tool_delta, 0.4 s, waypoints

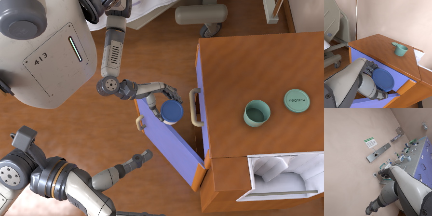R -24 533 85, 94 18 29, 32 -22 -92, 96, tips 15 -12 123, 21 106 124, 4 106 125, -13 107 122, -28 104 102. L -5 1040 424, 57 64 -52, -68 1 -73, 65, tips 15 -4 125, 21 -89 127, 4 -80 126, -12 -83 122, -27 -85 109. Camera 1882, -3 92 38, 100 3 0

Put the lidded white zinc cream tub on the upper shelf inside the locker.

R500500500 L413469475485501513485t500490500i500500500m501510498r500500500l500499500
